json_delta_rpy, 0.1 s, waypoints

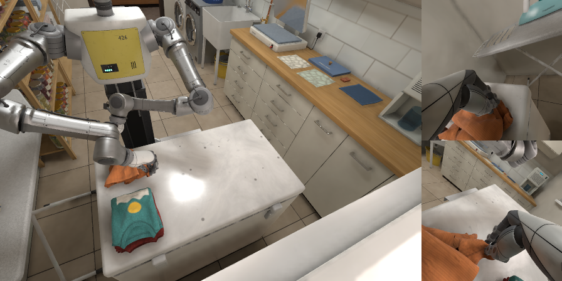R 555 -5 77, 0 4 -100, -9 100 4, 0, tips 17 38 135, 25 54 136, 7 54 137, -11 51 131. L 403 -132 78, 3 -3 -100, -71 71 -4, 0, tips 19 -52 132, 27 -56 136, 5 -42 129, -11 -51 131. Base. Camera 1083 -18 829, -58 33 -74, 41 91 9

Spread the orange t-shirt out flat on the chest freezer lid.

{"right": {"position": {"x": -0.6, "y": 0.2, "z": 8.1}, "rotation": {"roll": 0.0, "pitch": 0.1, "yaw": 0.0}, "thumb": {"thumb_x": 7.0, "thumb_y": 46.9, "thumb_z": -26.1}, "index": {"index_x": -6.9, "index_y": -25.7, "index_z": -14.0}, "middle": {"middle_x": -2.7, "middle_y": -17.1, "middle_z": -9.4}, "ring": {"ring_x": 0.0, "ring_y": 0.9, "ring_z": 0.2}}, "left": {"position": {"x": 0.0, "y": 0.3, "z": 8.2}, "rotation": {"roll": 0.4, "pitch": 0.5, "yaw": 0.0}, "thumb": {"thumb_x": 1.6, "thumb_y": -4.8, "thumb_z": -3.2}, "index": {"index_x": -2.5, "index_y": 6.4, "index_z": -3.4}, "middle": {"middle_x": 0.5, "middle_y": -9.7, "middle_z": 4.6}, "ring": {"ring_x": 0.0, "ring_y": -4.0, "ring_z": 0.0}}, "base": {"forward": 0.0, "left": 0.2, "turn_left": 0.0}}
